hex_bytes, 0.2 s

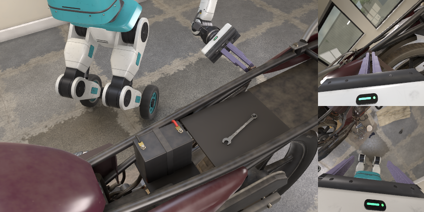R -440 312 863, 0 100 0, -95 0 31, 128. L 244 592 732, 46 1 -89, -71 61 -36, 9. Camera 1354, -4 72 69, 100 5 0

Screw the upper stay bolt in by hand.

8008008008008008000008008008007FD7F7BCEDA4
